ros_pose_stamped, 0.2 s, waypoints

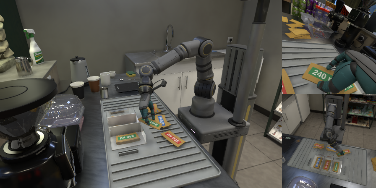R 454 223 107, -23 29 -93, 70 71 5, 21, tips 13 16 104, 13 63 106, 5 37 56. Base. Camera 632 835 509, -20 -89 -40, -97 24 -3
pose: {position: {x: 0.4537, y: 0.2228, z: 0.1067}, orientation: {x: -0.370, y: -0.909, z: -0.094, w: 0.167}}
gripper: {position: 0.0214}
thumb: {thumb_x: 0.0125, thumb_y: 0.0156, thumb_z: 0.1043}
index: {index_x: 0.0127, index_y: 0.0627, index_z: 0.1055}
middle: {middle_x: 0.0055, middle_y: 0.0365, middle_z: 0.0565}
base: {forward: 0.0000, left: 0.0000, turn_left: 0.000}

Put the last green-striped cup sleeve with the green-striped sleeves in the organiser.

pose: {position: {x: 0.4891, y: 0.2156, z: 0.1073}, orientation: {x: -0.244, y: -0.960, z: -0.063, w: 0.124}}
gripper: {position: 0.0070}
thumb: {thumb_x: 0.0125, thumb_y: 0.0196, thumb_z: 0.1037}
index: {index_x: 0.0129, index_y: 0.0586, index_z: 0.1051}
middle: {middle_x: 0.0055, middle_y: 0.0365, middle_z: 0.0566}
